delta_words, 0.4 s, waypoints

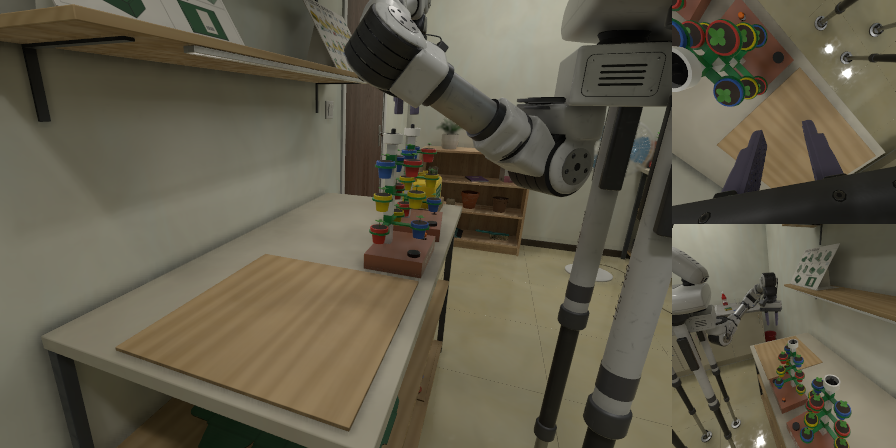R 163 6 908, 0 100 0, 61 0 -79, 38. Base. Camera 434, 0 30 95, 100 -1 0

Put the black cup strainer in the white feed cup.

done
